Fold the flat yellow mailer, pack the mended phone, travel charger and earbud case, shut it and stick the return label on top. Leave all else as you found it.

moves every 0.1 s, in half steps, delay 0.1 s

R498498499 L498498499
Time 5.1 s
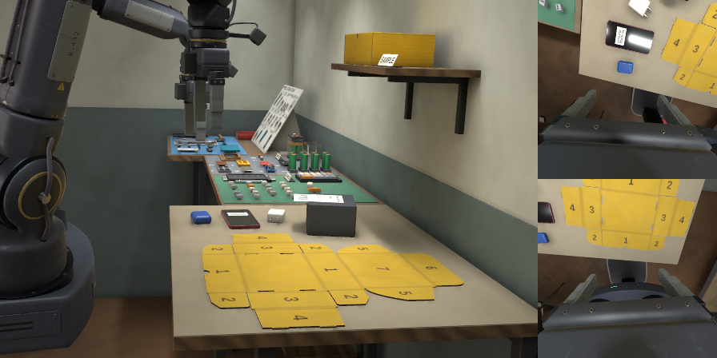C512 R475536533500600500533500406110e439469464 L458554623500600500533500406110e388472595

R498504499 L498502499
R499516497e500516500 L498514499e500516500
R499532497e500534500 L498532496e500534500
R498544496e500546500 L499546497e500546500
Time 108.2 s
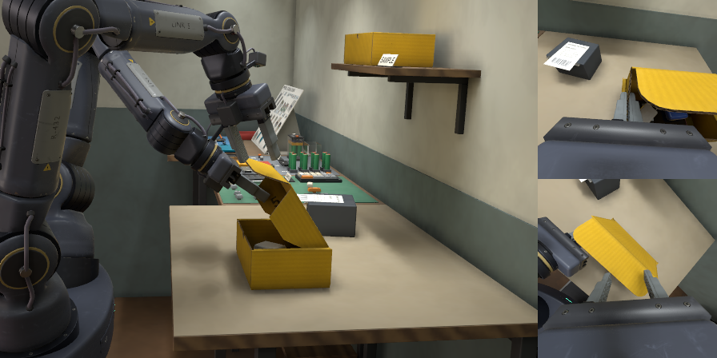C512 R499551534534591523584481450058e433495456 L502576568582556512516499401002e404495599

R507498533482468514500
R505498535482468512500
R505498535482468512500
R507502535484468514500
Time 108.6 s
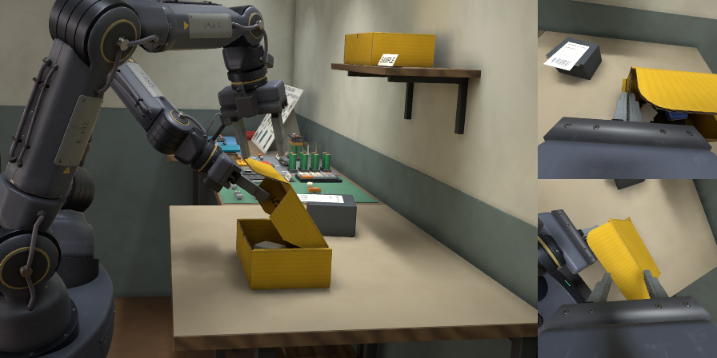C512 R500550542520597517595485473058e444498465 L502576568582556512516499401002e404495599

R507506533484468514500
R506514527484468514500
R505522519482468512500e546532547
R505528509484472512500
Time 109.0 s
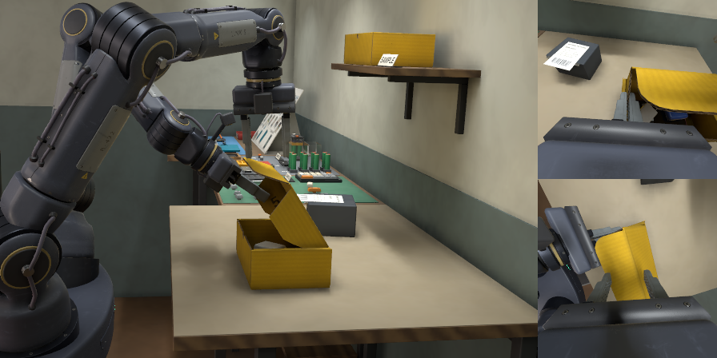C512 R502552548507599508600493497058e454503477 L502576568582556512516498401002e404495599

R504526503486476510500
R502518498491484507500
hold
hold
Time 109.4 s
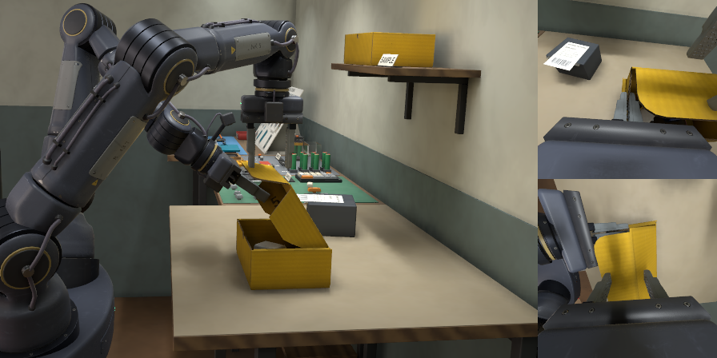C512 R503557549500600500599500512058e461508483 L502576568582556512516499401002e404495599

hold
R497512495500496500497
R495522493500492500500 L500500500498500500516
R495518495500492500500
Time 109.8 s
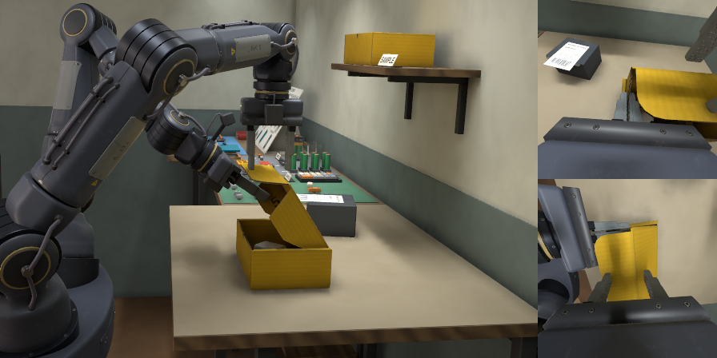C512 R502559548500600500599500514058e461508483 L502576568582556512515499401002e404495599

R496508497
hold
hold
hold
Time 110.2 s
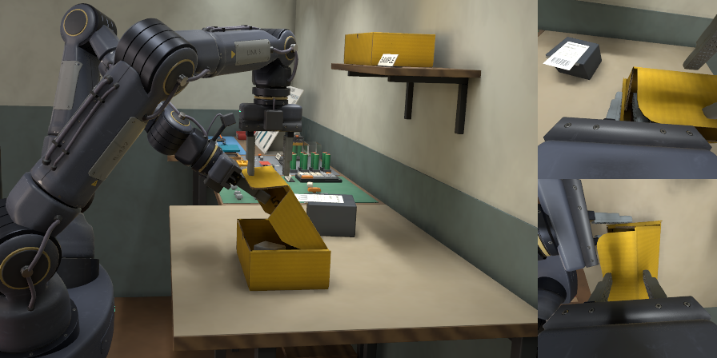C512 R502560548500600500599500517055e461508482 L502576568582556512516498401018e404496599

L496496497
L485490494500496500500
L473480488500492502500
L464468487499494504500
L457460492499500508492
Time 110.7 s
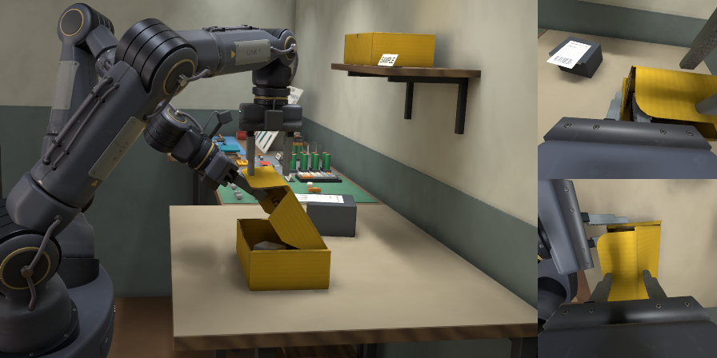C512 R502560548500600500599500517055e461508482 L499575567581556514518498402018e402495599

L462474515494512513500
R498500500500500498500 L475490533490522517500
R496506499 L491508537488526516500
R492512499500500498500 L500518528488526514500
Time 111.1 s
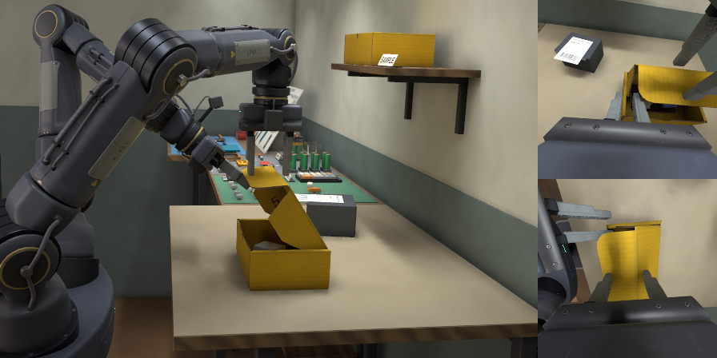C512 R502560548500600500599500517055e461508482 L492570570577564506512495401018e387497602

R490514497500500498500 L506528515488524514496
R490512497 L510530503490524513500
R490514497500500498500 L513532494490524513497
R490514497500500498500 L515534492490522513500
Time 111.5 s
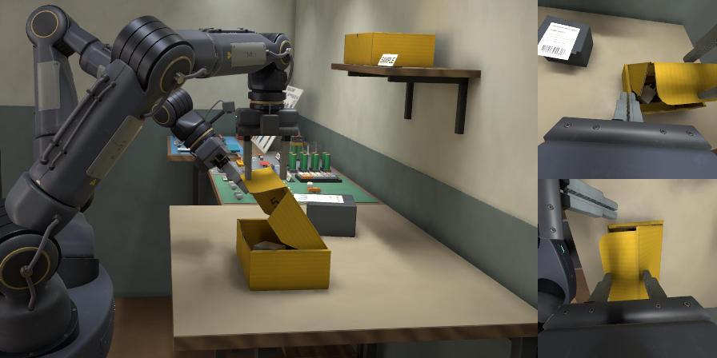C512 R501563548501600500599499517055e460507480 L493575574570571487495486401003e386497602

R490516497500500498500 L515534492490522513500
R490516497500500498500 L514534490490524513500
R488516496500500498500 L510534487490524513500
R490514497500500498500 L508532487490520511500
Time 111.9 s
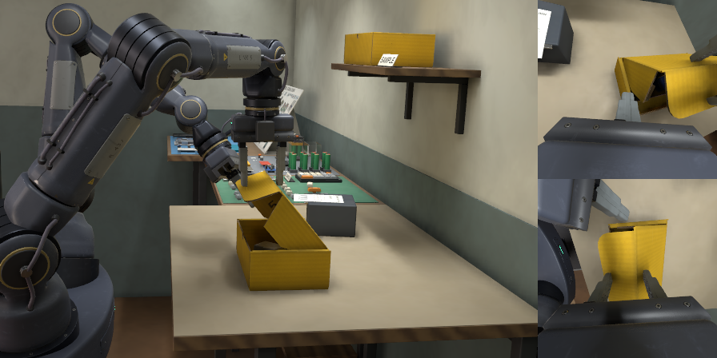C512 R499566547503600500599497517055e459506479 L497582573559575471482478404000e397496600

R492510499 L503528490493512507500
L499520494
L499514496
hold
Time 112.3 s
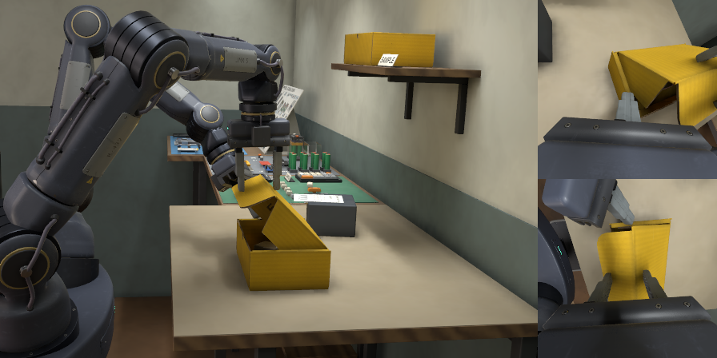C512 R498568547504600500599496516055e458505478 L498587571553576462474472408000e404496601

L498512498
hold
R500504500500500498500
R502512500501502490500
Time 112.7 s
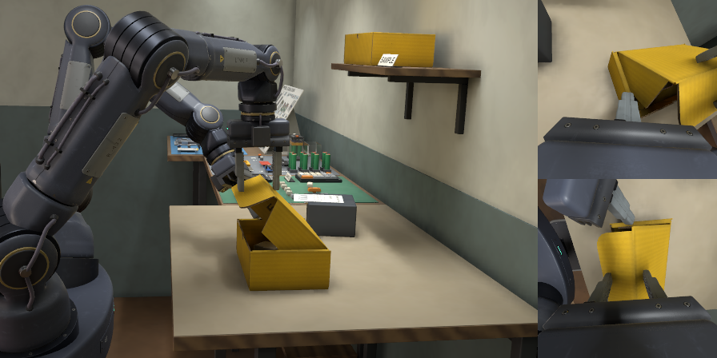C512 R498568547504600500599496517055e459506478 L498587571553576462474472408000e405496601

R506522499503504482500
R508524499503502478500
R510526499503502476495
R510524499504500474500
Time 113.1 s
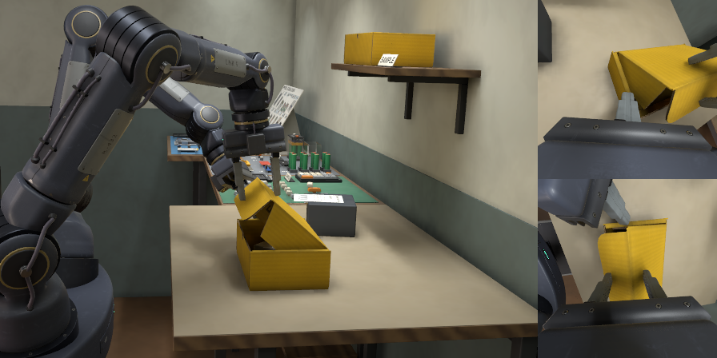C512 R499571547514599502598486515055e456504477 L498587571553576462474472408000e405496601

R508520499504500474492
R506516499504500472500
R506518499504500470500
R500522498504500470500
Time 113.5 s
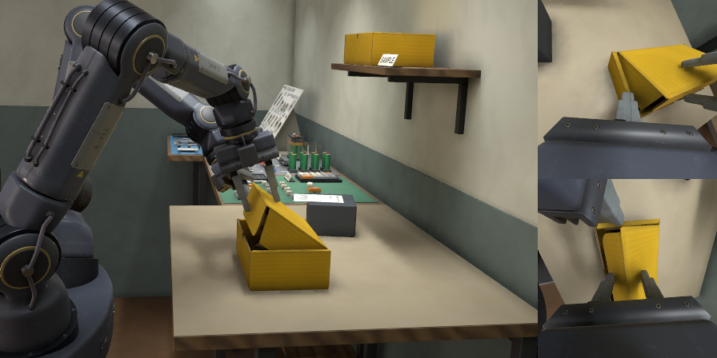C512 R500576548534594505593466514048e452501475 L498587571553576462474472408000e405496601

R496526497504500470500
R494528497504500472500
R494524497500502484508
R490516497497502508500
